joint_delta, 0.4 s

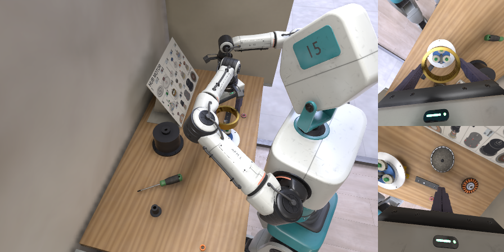R joints 111 45 -110 83 -75 87 0, 525 -289 158, -1 0 -100, 58 -82 0, 0. L joints 115 -3 -97 80 116 -87 56, 398 -88 215, 0 0 -100, 41 91 0, 115. Torso joints 378. Base. Camera 54 625 1052, 40 -52 -75, -82 -57 -4

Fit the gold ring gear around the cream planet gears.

R501500500501500501500505 L453500457538458561522490
